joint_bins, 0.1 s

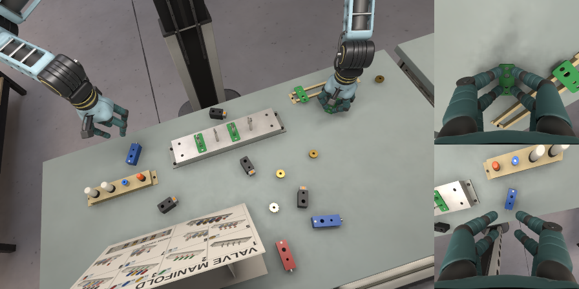R joints 44 69 -53 116 -107 90 -35, 413 -301 174, 0 -1 -100, -23 -97 0, 28, tips 18 -22 131, 19 22 131, -19 21 131, -19 -22 131. L joints 59 55 -89 76 -102 62 -117, 482 362 15, 0 0 -100, -78 -63 0, 11, tips 19 14 130, 19 -13 129, -19 -13 130, -19 14 129. Torso joints 848. Base. Camera 864 -46 763, -45 1 -89, 29 95 -14

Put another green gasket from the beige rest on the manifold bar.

128 128 128 128 128 128 128 63 128 128 128 128 128 128 128 128 128 128 128 128 128 128 128 128 128 128 128 0 128 128 128 128 128 128 128 128 128 128 128 128 128 128 128 128
